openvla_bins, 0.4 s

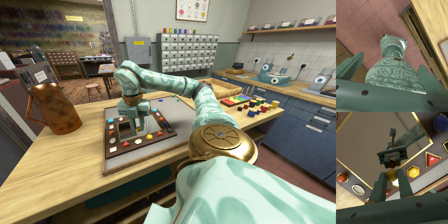R -124 63 466, -1 85 53, 100 2 -3, 22. L -294 64 -37, 0 85 52, 38 -48 79, 110. Base. Head -68 32. Camera 1427, 0 -85 -52

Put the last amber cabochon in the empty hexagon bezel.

130 144 109 127 135 132 0 128 128 128 128 128 128 255 128 128 128 128 128
